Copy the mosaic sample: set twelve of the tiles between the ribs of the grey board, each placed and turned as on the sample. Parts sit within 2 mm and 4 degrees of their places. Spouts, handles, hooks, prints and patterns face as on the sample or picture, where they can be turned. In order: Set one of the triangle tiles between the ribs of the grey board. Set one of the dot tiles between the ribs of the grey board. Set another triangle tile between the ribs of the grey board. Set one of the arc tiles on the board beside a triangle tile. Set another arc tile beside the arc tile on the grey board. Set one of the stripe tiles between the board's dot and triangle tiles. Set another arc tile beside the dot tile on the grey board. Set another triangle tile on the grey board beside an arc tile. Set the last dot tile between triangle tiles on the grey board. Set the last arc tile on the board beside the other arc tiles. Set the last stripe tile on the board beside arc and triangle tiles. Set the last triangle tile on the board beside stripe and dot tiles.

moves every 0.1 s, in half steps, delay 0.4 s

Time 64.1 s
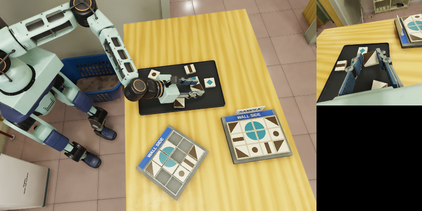C564 R521693364579552531537500407044e424631414

R452508401502470499500
R452514405500472500500
R456520412500474500500
R466524430499480498500
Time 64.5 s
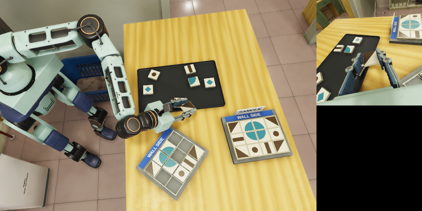C564 R512693345571553547555501417044e434632387

R479524457499488498500
R491518484
R497508495500498500500
Re491416455
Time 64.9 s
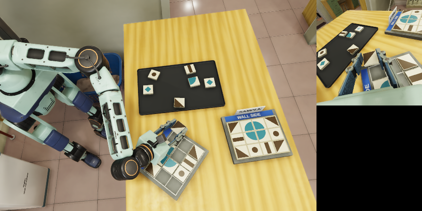C564 R500695321557552564575501433044e434636357

R499502498
hold
hold
hold
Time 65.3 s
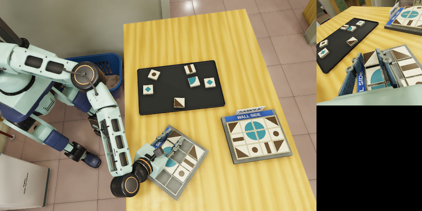C564 R497699315553552567579500438044e432639347

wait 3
R501512502e499496498
R502522504498498501500e499494489
R501520502e498492492
R500510500e499492498
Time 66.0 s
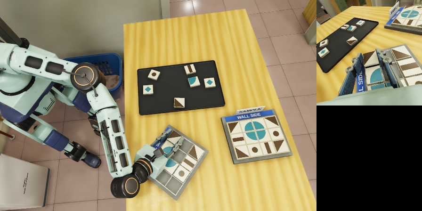C564 R497700315553552567579500438044e431639347

R500504500e500496500
hold
hold
R500500500500500500511
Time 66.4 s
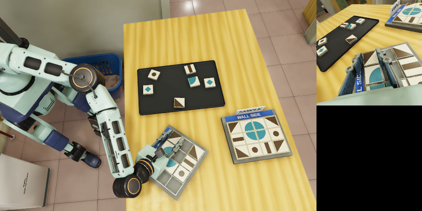C564 R497703316552552568579500439044e431638346

hold
hold
hold
hold
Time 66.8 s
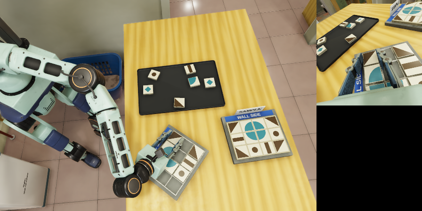C564 R497704316552553567579500439044e431638346

hold
R498488505e503482505
R495476516e507460512
R490466544496496502500
R483464573494494506500
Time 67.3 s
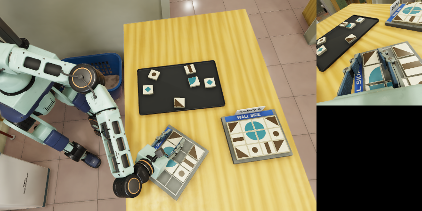C564 R497704316552553567579500439055e431638346

R477472595494492506500e505392563
R473480604494490506500e494374556
R471484609494488506500
R472494611492488507500
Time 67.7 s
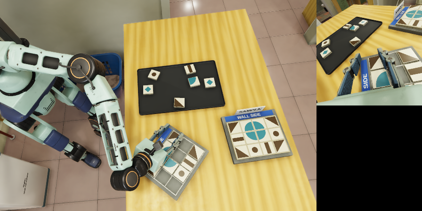C564 R496698322551554567580500440055e433631350

R473498608492488507500
R472498607491488505500e484472595
R472502607491490505500e478474597
R474508606492490507500e474478590
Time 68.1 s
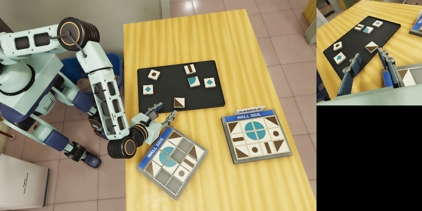C564 R490694345545559567583500445055e433611366

R472512607494490506500e470482587
R472518607493490504500e467488582
R475526596493490504500e469494572
R479530582495492503500e474502557
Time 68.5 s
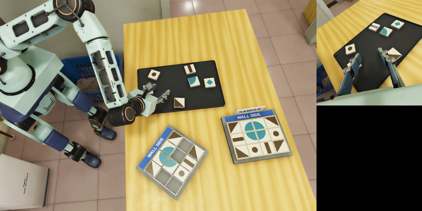C564 R484695369538565566587499451055e429603388

R487530555496496502500e484508538
R492526527498498501500
R498516508
R499506503
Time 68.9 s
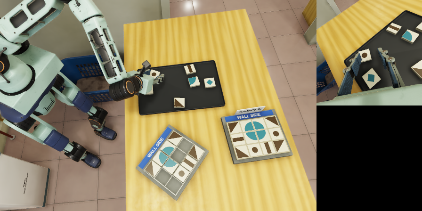C564 R479698389532569565590500457055e423600406

hold
hold
R499504503
R499508503
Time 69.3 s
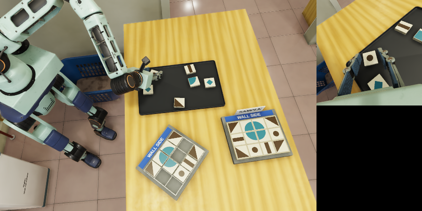C564 R477704397530570565591499458055e421602411

R499510503501498502500
R501510502
R500510500
hold
hold
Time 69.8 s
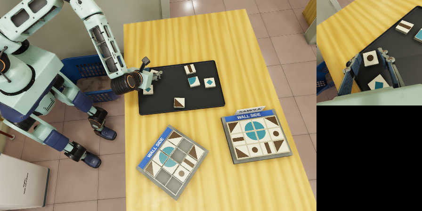C564 R477705397530570565591500458055e421602411

R500500500
hold
hold
R500500500500500500481
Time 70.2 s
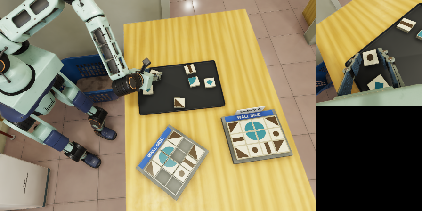C564 R477707397529570565591500459055e422604411

hold
hold
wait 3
R500492500
R500478500
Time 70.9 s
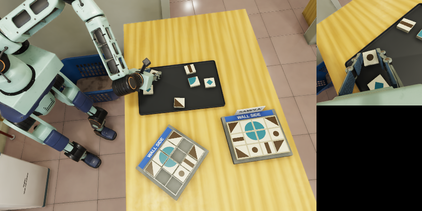C564 R477707397529570565591500459045e422604411

R506464483500502500500e495482498
R517456452500504500500e505484479
R528456426500506500500e517490456
R533466407500506500500e526498440
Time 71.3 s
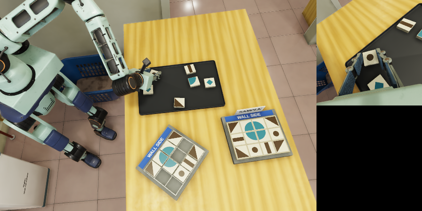C564 R477706397529570565591500459044e421603411

R534476399500506500500e530508431
R536484396500508500500e530514426
R538486395500510500500e528518423
R537490397502510499500e524520423
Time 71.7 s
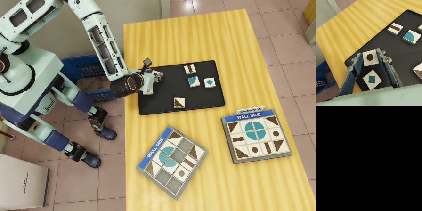C564 R480697388531570564590500456044e422600406

R536494396499510498500e520522420
R536496396499508498500e517526418
R537498397499508498500e513530415
R538500395501510497500e508532411
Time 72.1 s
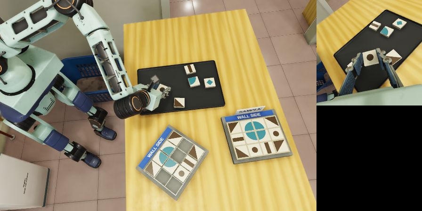C564 R488693365533570563588501452044e429602390

R536504396501510497500e502532408
R537508397499510498500e496536406
R536514400499510498500e492546406
R535522406499510498500
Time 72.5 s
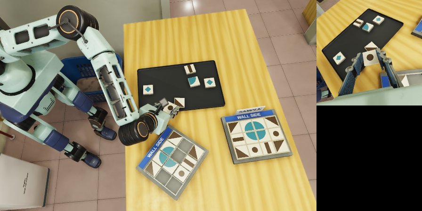C564 R495692345537570561585501448044e433609371

R527526428499508498500
R515524457
R509516484
R506508494500502500500
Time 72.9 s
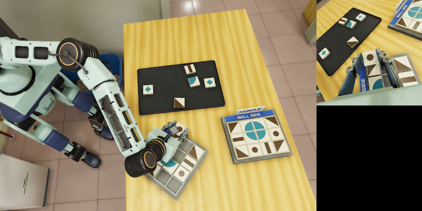C564 R504693319541570559581501442044e432618349

R504504498500502500500
R500502500
hold
hold
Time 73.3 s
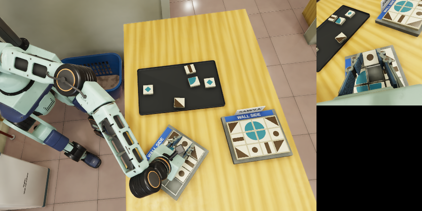C564 R507698308543570557580501439044e428625337

hold
R500508500
R499518503
R499516503
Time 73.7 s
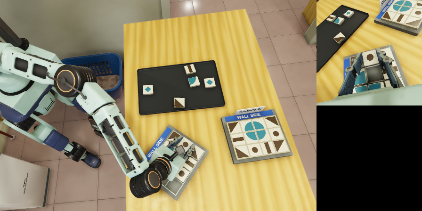C564 R508699308544570557579501439044e428625337

R501510502
R500504500
hold
hold
hold
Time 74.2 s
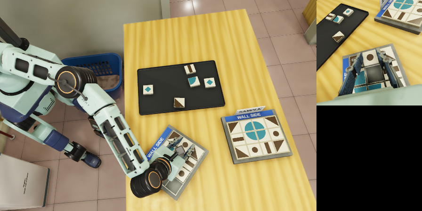C564 R508702309543570557579501439044e428627337

R500500500500500500511
hold
hold
hold
hold
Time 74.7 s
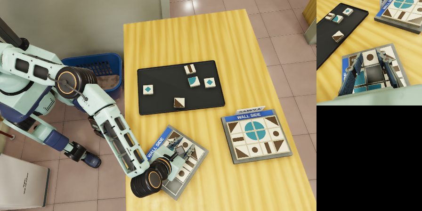C564 R508702309543570557579501439044e428627337

hold
R500490504
R502478512500502500500
R508470535502510499500e516464555
R512466560502518499500e522448590
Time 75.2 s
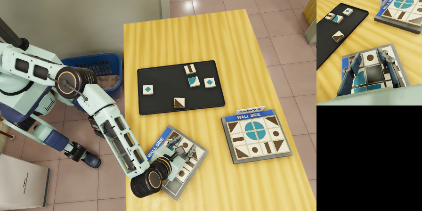C564 R508702309543570557579501439055e428627337

R516472587501522497500e520440619
R518478604501526497500e511438628
R520488608502528499500e499444626
R519494606502528499500e488450619
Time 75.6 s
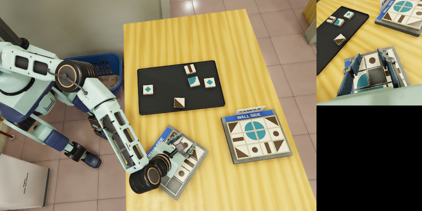C564 R508698312546569556577501436055e430623342

R519500606502528499500e481460615
R518504608502528499500e473466613
R518508607501528497500e467474607
R518510608501530497500e461478604
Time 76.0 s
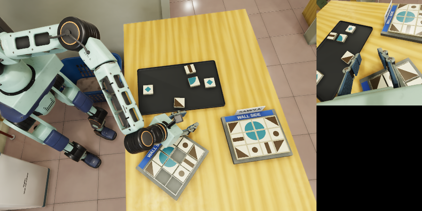C564 R512693330556568548565500424055e433609370

R519516606501528497500e458488598
R519522601501526497500e460500588
R516530587501524497500e465510574
R512534571501520497500e473518558
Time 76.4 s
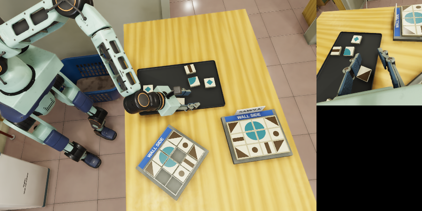C564 R517694357567566534544500410055e427602394

R507530542500512500500e485520535
R504522520500504500500
R502512504
R499506503
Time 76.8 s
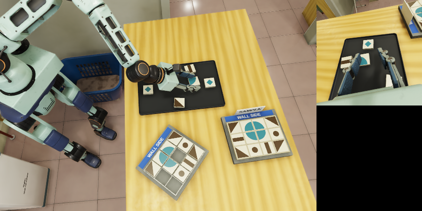C564 R520698377573564521527501404055e419601414

hold
R500500500
hold
hold
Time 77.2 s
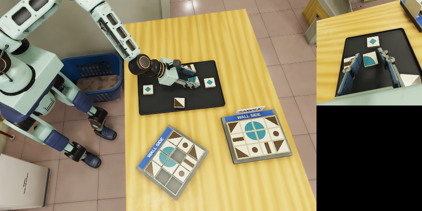C564 R522704385575564515520500402055e417605419

R501508502
R499514503502502499500
R499514503
R498508501
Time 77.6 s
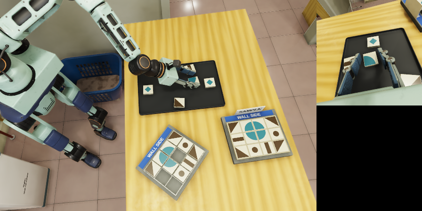C564 R522704385575564516520500402055e417605419

hold
hold
hold
R500500500500500500481
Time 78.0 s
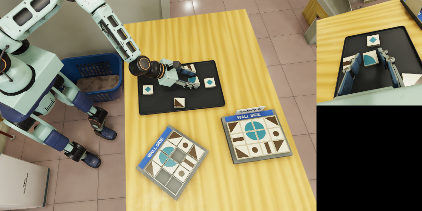C564 R522706385576564515519501402055e418606419

hold
hold
hold
hold
hold
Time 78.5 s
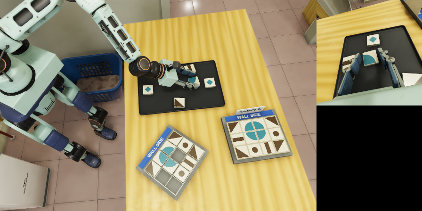C564 R522707385576564515519501402055e418607419

R500494500
R500482500
R497468486500496500500
R491456459500490500500
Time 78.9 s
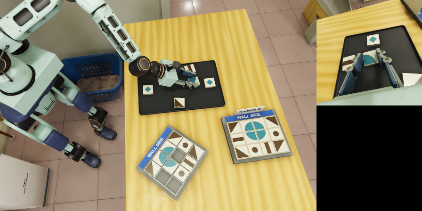C564 R522707385576564515519501402044e418607419

R485454431500484500500e518472454
R478462410500478500500e531486435
R475474400500476500500e538496420
R475480393500476500500e541506409
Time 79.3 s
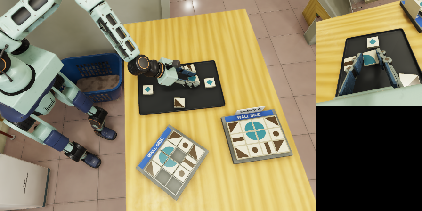C564 R521702383575564517521501402044e417604418

R474486394500474500500e540516403
R473490392500474500500e536522396
R474492394502476499500e530526392
R474496394500476500500e524532391
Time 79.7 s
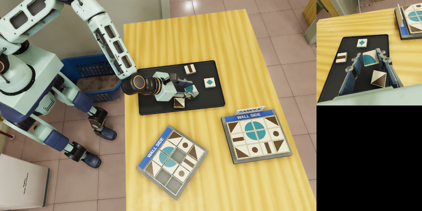C564 R516694364572564528536500407044e423600405

R474498391500476500500e517538386
R475502393500476500500e508540382
R474506394500476500500e499546377
R474508395501476497500e488554374
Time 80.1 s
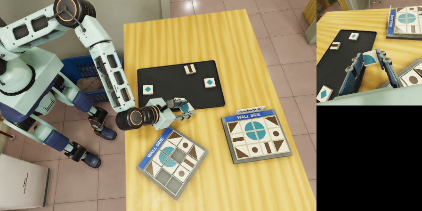C564 R510692340565564542553501415044e430604382

R475516397501478497500e477560371
R479522411499482498500e470560384
R485522435499486498500
R492520465
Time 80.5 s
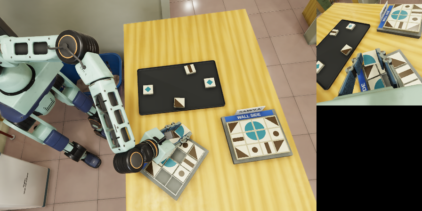C564 R504693316555564553569501427044e432613356

R497514486499498498500
R501508497
R502504499
hold
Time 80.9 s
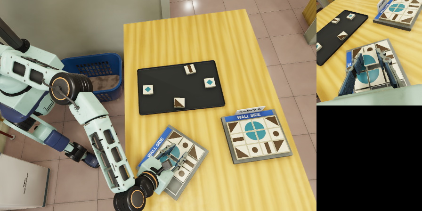C564 R500697299548563560578501437044e426626331

hold
hold
R501508502501498502500
R501518502
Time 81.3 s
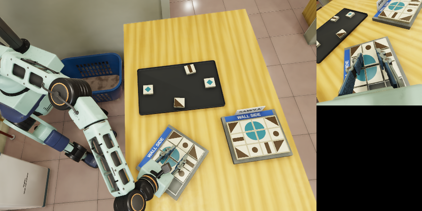C564 R500699298548563560578500438044e424628328

R500518500
R500510500500500500500
hold
hold
R500500500500500500511
